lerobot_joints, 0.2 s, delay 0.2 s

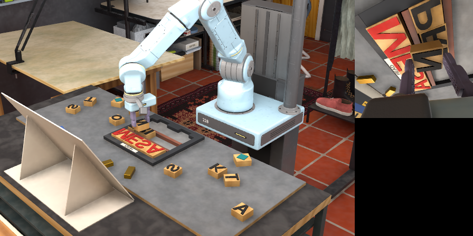R joints -17 36 -30 104 8 55 60, 561 -36 84, 0 0 -100, -99 15 0, 43. Torso joints 499. Base. Camera 1501 1130 855, -62 -64 -45, -71 70 -1
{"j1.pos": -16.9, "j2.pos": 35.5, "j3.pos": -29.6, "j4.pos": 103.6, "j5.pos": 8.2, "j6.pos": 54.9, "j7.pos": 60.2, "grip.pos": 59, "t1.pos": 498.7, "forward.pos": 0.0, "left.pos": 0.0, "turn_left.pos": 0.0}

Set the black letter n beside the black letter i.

{"j1.pos": -22.3, "j2.pos": 33.7, "j3.pos": -27.3, "j4.pos": 108.4, "j5.pos": 8.3, "j6.pos": 50.1, "j7.pos": 60.2, "grip.pos": 46, "t1.pos": 498.7, "forward.pos": 0.0, "left.pos": 0.0, "turn_left.pos": 0.0}
